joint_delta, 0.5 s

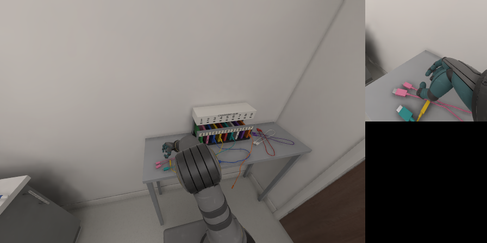R joints -43 26 -43 116 92 44 -65, 504 153 921, -10 52 -85, 98 18 -1, 10, tips 14 23 90, 15 56 92, 5 36 63. Torso joints 516. Base. Camera 25 141 1503, 79 -17 -59, -21 -98 0

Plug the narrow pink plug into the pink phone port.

R472514536513566455472501t500500500i500499500m500500500 B500500500
